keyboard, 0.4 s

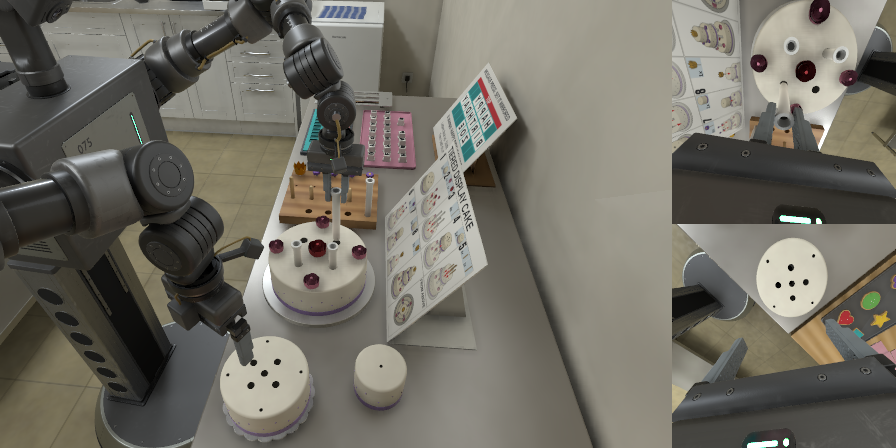R -180 534 350, 0 100 0, 82 0 -58, 110. L 0 537 702, 0 100 0, -98 0 17, 24. Base. Camera 1579, 0 66 75, 100 0 0

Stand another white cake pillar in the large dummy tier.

L> a1 f20 s1 x3
